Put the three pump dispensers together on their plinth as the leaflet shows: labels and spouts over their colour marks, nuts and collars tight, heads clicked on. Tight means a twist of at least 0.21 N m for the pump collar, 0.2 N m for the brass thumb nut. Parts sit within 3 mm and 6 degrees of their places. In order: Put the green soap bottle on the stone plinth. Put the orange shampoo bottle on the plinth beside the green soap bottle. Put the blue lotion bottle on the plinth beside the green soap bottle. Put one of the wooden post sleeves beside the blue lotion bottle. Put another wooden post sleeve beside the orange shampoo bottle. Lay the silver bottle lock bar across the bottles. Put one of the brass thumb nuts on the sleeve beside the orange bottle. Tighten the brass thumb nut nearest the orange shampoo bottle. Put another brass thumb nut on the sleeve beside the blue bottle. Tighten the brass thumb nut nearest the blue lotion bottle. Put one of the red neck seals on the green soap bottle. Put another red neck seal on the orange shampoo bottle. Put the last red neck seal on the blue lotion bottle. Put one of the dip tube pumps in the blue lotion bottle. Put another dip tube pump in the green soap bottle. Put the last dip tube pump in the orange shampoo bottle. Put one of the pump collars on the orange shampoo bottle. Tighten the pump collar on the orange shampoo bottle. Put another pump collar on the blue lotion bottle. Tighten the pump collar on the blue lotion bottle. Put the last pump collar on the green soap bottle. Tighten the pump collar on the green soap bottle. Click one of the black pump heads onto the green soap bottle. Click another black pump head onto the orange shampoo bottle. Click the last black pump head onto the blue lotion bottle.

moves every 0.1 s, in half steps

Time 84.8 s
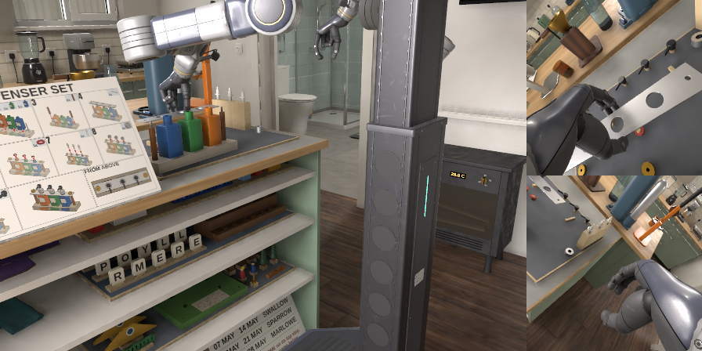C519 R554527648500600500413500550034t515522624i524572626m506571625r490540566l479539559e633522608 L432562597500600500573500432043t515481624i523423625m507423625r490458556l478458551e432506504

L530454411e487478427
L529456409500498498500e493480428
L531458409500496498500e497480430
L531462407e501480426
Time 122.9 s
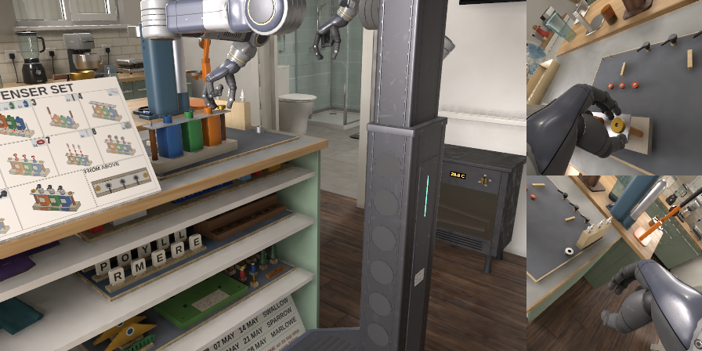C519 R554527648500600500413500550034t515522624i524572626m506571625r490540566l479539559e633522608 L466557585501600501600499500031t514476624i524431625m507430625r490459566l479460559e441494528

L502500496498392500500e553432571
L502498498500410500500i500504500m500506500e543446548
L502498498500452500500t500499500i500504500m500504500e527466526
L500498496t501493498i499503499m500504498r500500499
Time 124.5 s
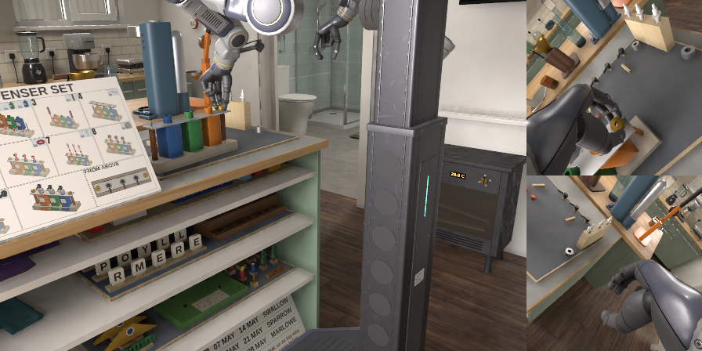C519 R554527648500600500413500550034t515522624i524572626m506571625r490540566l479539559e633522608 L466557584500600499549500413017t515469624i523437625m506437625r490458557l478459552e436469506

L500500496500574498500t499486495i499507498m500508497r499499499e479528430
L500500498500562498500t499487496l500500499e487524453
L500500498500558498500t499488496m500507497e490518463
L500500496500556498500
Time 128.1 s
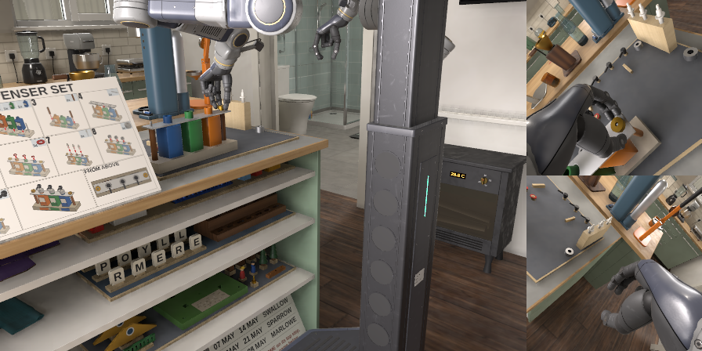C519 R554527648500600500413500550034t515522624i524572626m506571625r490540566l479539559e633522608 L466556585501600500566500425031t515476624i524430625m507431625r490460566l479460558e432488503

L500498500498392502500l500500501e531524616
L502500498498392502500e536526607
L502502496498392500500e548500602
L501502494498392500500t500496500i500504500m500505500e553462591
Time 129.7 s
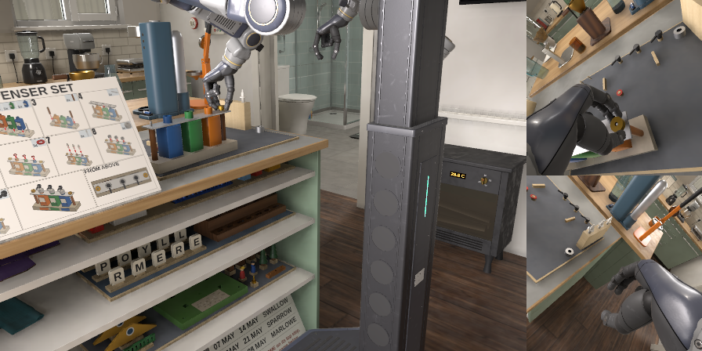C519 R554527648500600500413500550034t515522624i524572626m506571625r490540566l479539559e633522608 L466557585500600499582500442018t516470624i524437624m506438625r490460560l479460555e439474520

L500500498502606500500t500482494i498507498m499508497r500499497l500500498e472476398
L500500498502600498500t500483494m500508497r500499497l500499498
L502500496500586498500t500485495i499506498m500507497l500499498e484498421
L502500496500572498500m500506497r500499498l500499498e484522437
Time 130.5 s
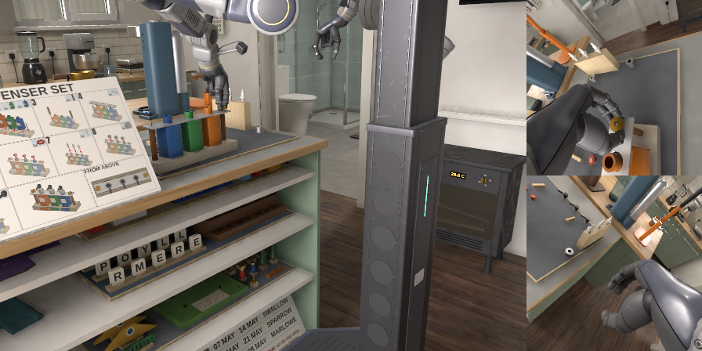C519 R554527648500600500413500550034t515522624i524572626m506571625r490540566l479539559e633522608 L466557584500600500482500402018t515470624i523436625m506437625r490458556l478458551e433474493

L502500498500554500500t499490497i500505499m501506498e481592474
L500500498500564500500e484624483
L502500498500574498500t500488497i500505499e497626506
L502500498500582500500t500488497
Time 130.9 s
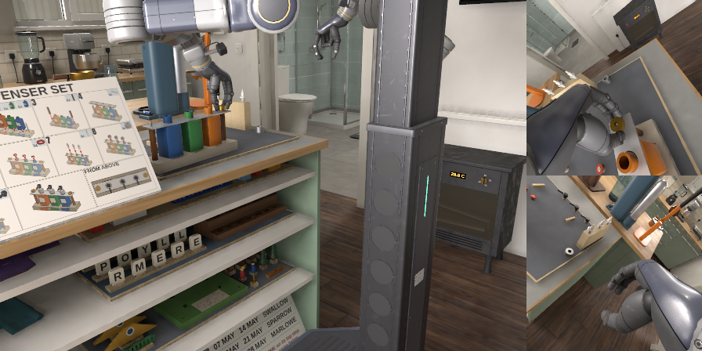C519 R554527648500600500413500550034t515522624i524572626m506571625r490540566l479539559e633522608 L466557585501600500438500422019t514470624i524437625m507437625r490457556l478458551e430496490

L502500498500594500500t500489497
L502500498500604500500
L502500498500608500500i499504499m499505498e518510599
L502500496500594500500t500488497m499506498
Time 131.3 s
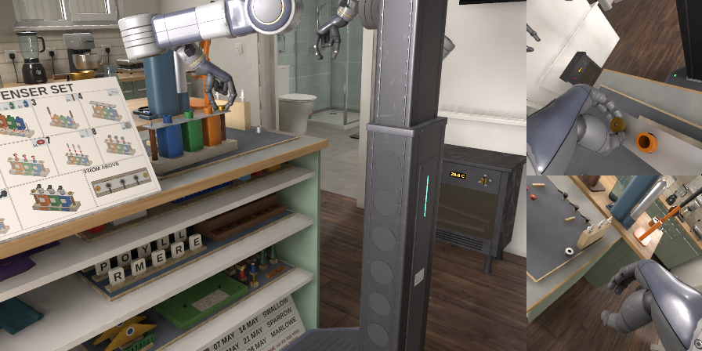C519 R554527648500600500413500550034t515522624i524572626m506571625r490540566l479539559e633522608 L466557585501600500401501486019t514471624i524437625m506437625r490457556l478458551e433505506

L502498496500554502500t500486496i499505499
L502498496500518502500m500506498
hold
L502500496t501487496
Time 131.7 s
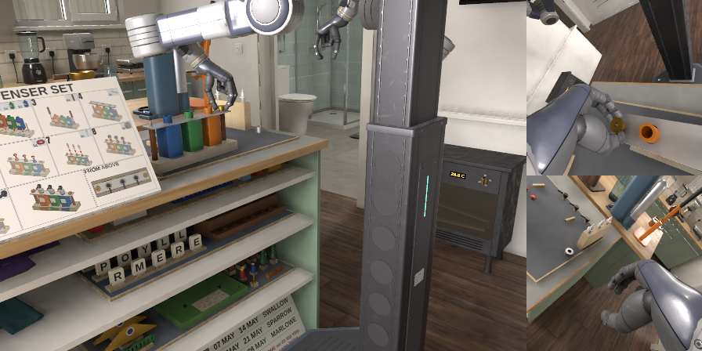C519 R554527648500600500413500550034t515522624i524572626m506571625r490540566l479539559e633522608 L466557585501600500400501502018t514471624i523438625m506438625r490457556l478458551e435504513

Lt501491498i500503499m500504499
Lt500498500i500501500m500501500
L502500496500486502500t500501500i500499500m500499500
L500500496500450502500t500502500i500497500m500497500e485494453
L500498496500416502500t500502500i500495500m500496500
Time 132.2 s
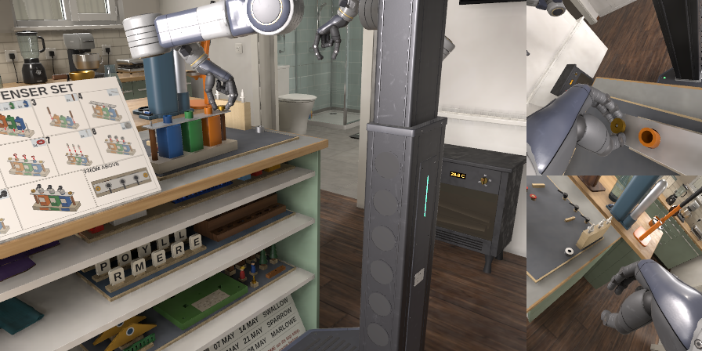C519 R554527648500600500413500550034t515522624i524572626m506571625r490540566l479539559e633522608 L466557585501600500400501493022t514474625i524437625m506437625r490457556l478458551e433504508

L500496496500402502500t501503500i500494500m500494500r500501501l500500501
L498496496500402502500t501502500m500495500r500502504l500501504e488478421
L498498498500408500500l500501503
L500498500502414500500r500502506l501502505e494434456
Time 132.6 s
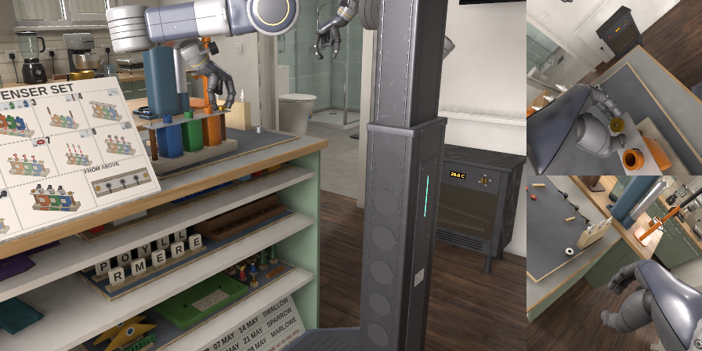C519 R554527647500600500413500550034t515522624i524572626m506571625r490540566l479539559e633522608 L466557585500600499435499424030t514476624i524431625m506431625r490459559l478459554e430500492

L502496498502424502500r500500504l501500503
L502496496500436502500r500500504l500500503
L502498498500442500500r500500502l500500502e505430510
L500500498502442500500r500501503
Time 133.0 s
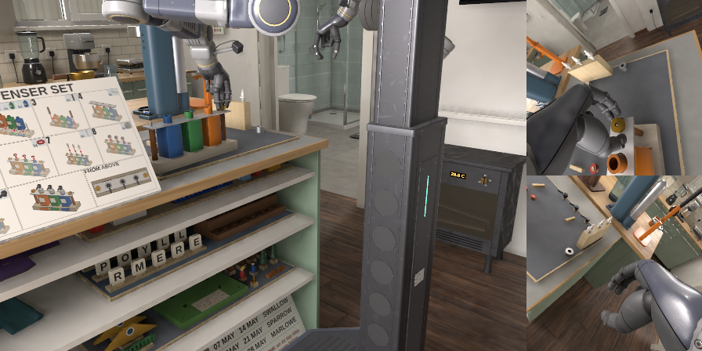C519 R554527648500600500413500550034t515522624i524572626m506571625r490540566l479539559e633522608 L466556585500600499480499402031t515476624i524431625m506430626r490459564l478460558e431483490

L500500498502440500500r500500502
L502500498500440500500r500500502l501500501e501498526
L502498500500436500500
L500498498500422500500e501520554
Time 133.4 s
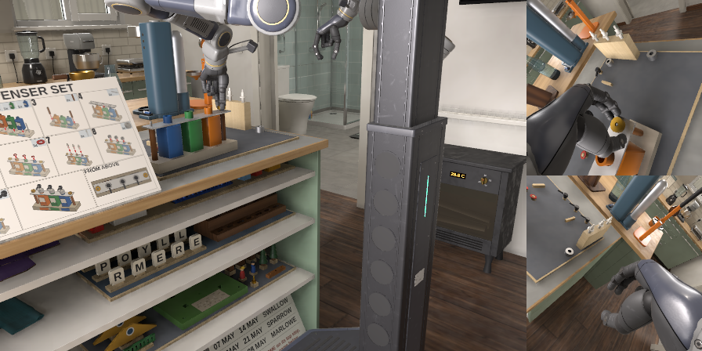C519 R554527648500600500413500550034t515522624i524572626m506571625r490540566l479539559e633522608 L466557584500600499519499402031t515476624i524431625m506430626r490459566l479460559e431482496

L500498498502408500500l500501501
L500498500502402502500e520522601
L500500500500400502500
L502500498498398500500e536524605
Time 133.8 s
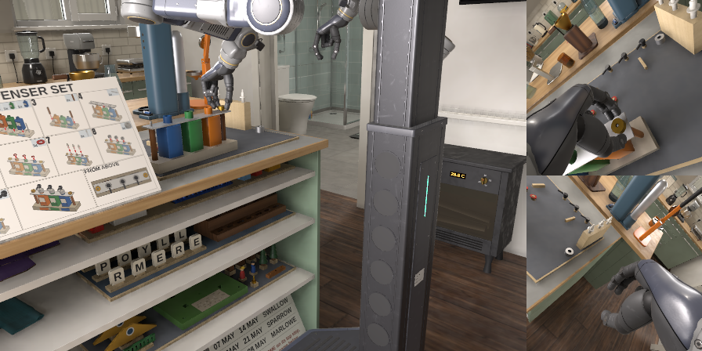C519 R554527648500600500413500550034t515522624i524572626m506571625r490540566l479539559e633522608 L466556585500600501582500443031t515476624i524431625m506430626r490460566l479461560e434487514

L502500496498398500500
L502502496498400500500e547500588
L501504494498400500500t500496500i500503500m500505500e554458581
L502502496498400500500t500495500i500504500e557436569
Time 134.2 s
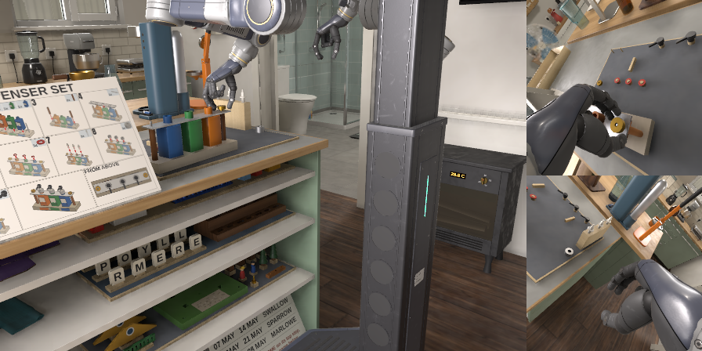C519 R554527648500600500413500550034t515522624i524572626m506571625r490540566l479539559e633522608 L466557585500600500599500515029t515475624i524431625m506431626r490460566l479461560e444486533

L502500498498408500500m500506500e556446557
L502498498500442500500t500496500i500504500m500504500e535464531
L502498498500478500500t501498499i500501500m500502499
L500498496t501488497i499505499m500506497r500500498l500499498
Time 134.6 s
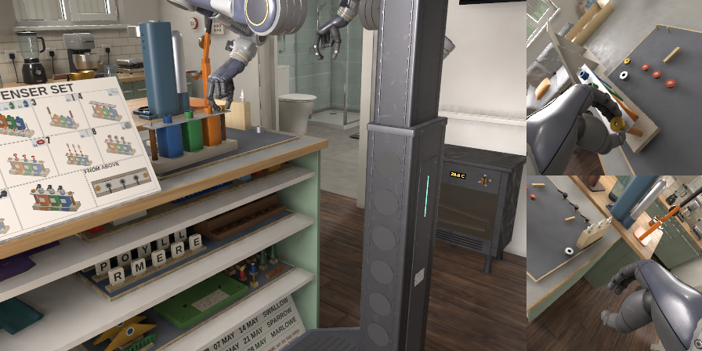C519 R554527648500600500413500550034t515522624i524572626m506571625r490540566l479539559e633522608 L466557585499600500583501556021t515471624i524435625m506436626r490460566l479461560e452478540

L500498496500508498500t502483495i499508498m500509496r500500497l501500497
L500498496500544498500t502484495i499507498m500508497
L500498496500582500500t502484495i499508498m499508497r500500497l501499497e483470469
L500498496502600500500t501485496r500500497l501500497
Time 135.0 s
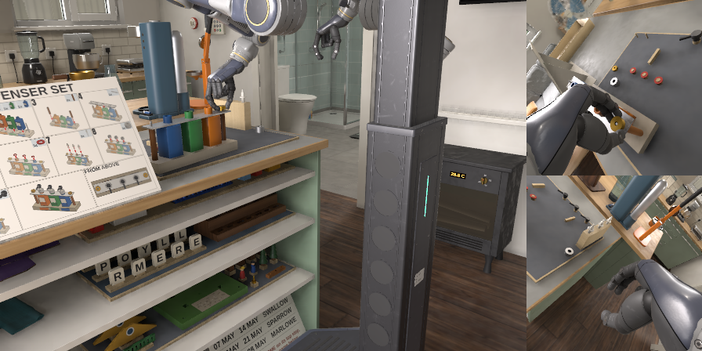C519 R554527648500600500413500550034t515522624i524572626m506571625r490540566l479539559e633522608 L467557585500600500596500528018t515469624i524436625m506437625r490460563l479461557e450475537

L500498498502604500500
L500500498500604500500t501484495r500500497l500500498
L500500498500602500500l500500498e462476419
L500500498500602498500t501486496i499507498m501506498r499500497l500500498
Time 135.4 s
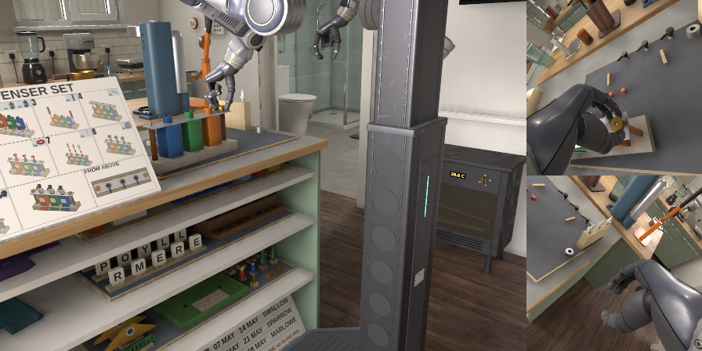C519 R554527648500600500413500550034t515522624i524572626m506571625r490540566l479539559e633522608 L466557585500600500588500452017t515469624i524436625m505438625r491460560l479460554e442469522

L500500498500602500500t500488496i499506498m501505498l500499498e458506398
L502500498502592500500t500489497m500505499r500499498
L502500498502580498500i499505499m500504499e478510422
L502500498500572498500l500499499e484518435
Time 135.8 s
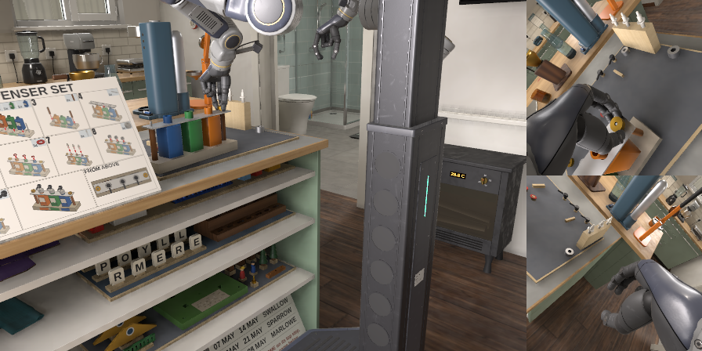C519 R554527648500600500413500550034t515522624i524572626m506571625r490540566l479539559e633522608 L466557584500600500537500407018t515469624i523436625m506437625r490459557l479459552e435469503

L502500498500564500500t500490497r499499499e487520451
L502500498500556500500e493512469
L502500498500552500500t500491497r499499499e492520475
L502500498500552500500r500498499e488544475
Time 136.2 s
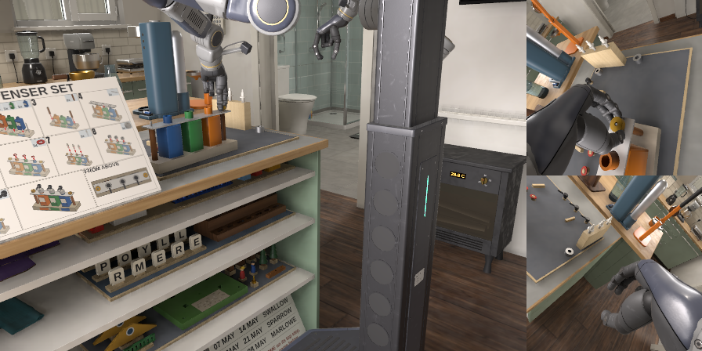C519 R554527648500600500413500550034t515522624i524572626m506571625r490540566l479539559e633522608 L466557585500600499494499400018t514470624i523436625m506437625r490458557l478459551e433473494

L502502498500554500500i500504499e483572473
L502500498500556500500t501489497e483598473
L502500496500556498500t501488497i500505498e491608487
L502500498500564498500e501614506
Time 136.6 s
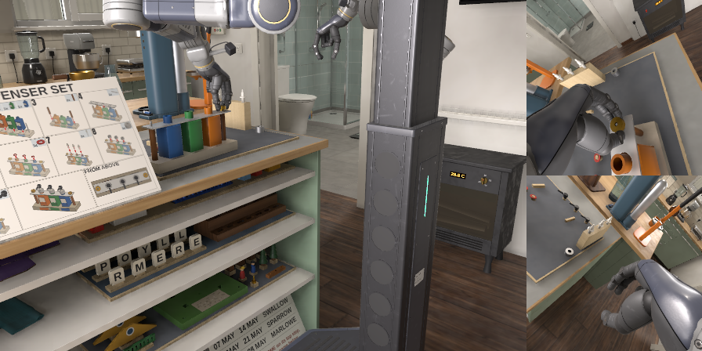C519 R554527648500600500413500550034t515522624i524572626m506571625r490540566l479539559e633522608 L466557585500600500455500411018t514470624i524436625m506437625r490457556l478459551e430492489

L504500498500582500500
L504500498500596502500t501487496m500505498
L504500498500602502500e510518583
L504500498500588500500
